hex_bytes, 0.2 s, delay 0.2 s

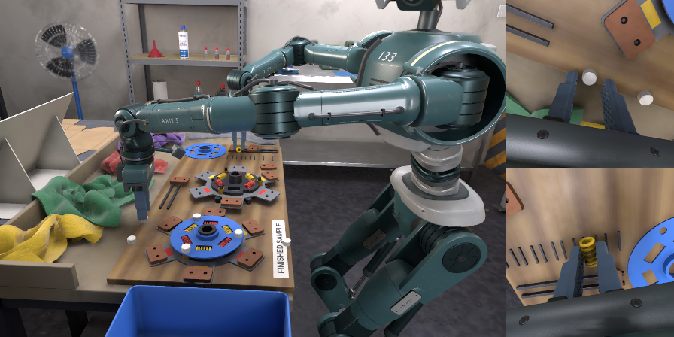R -36 392 1070, 0 100 1, -100 0 -1, 15. L -238 409 684, -1 100 -1, 12 -1 -99, 29. Base. Camera 455, 1 40 91, 100 -2 0

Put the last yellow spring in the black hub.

9FC8827EC803802507FEE800800800800800800BCC800800800
